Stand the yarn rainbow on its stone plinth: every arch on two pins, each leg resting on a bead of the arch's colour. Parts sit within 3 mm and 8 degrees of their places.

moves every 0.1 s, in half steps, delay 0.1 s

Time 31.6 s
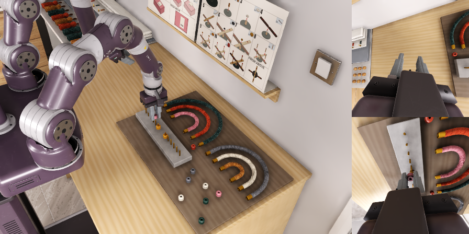C542 R483722493501600499586500551018e460609457 L453695559549572549530540413036e411587515

hold
hold
R501510498
R501520498
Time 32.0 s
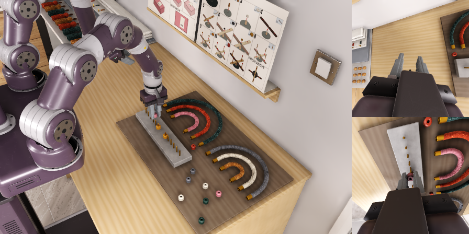C542 R483722493501600500586500551018e460610458 L453695558549572549529540413036e411587515

R501524498
R501524498
R499526497
R499528497
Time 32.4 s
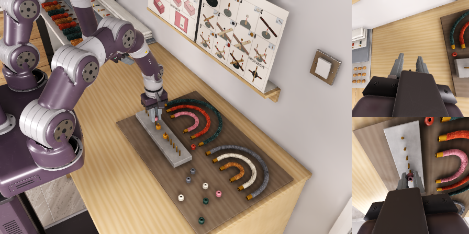C542 R483728493500600499586500551018e461614459 L453695558549572549529540413036e411587515

R499528497
R499526497
R499516497
hold
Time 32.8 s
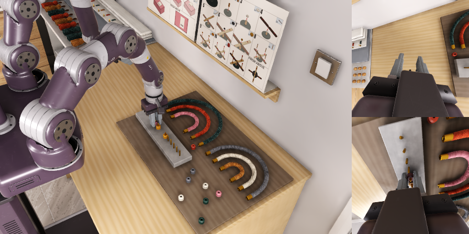C542 R483734493500600499586500551018e462619460 L453695558549572549529540413036e411587515

hold
R499498497
hold
hold
